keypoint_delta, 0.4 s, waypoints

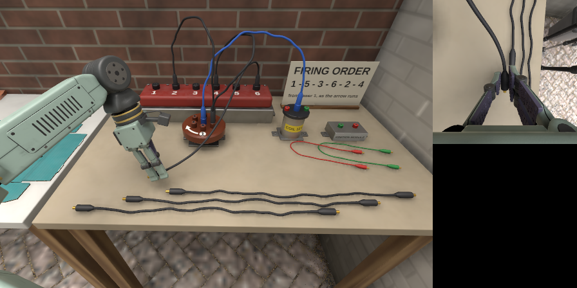R -147 399 368, 29 94 -18, 1 -19 -98, 14. Base. Camera 1307, 0 64 76, 100 0 0

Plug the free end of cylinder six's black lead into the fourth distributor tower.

R463520522581441434567445464 B500500500
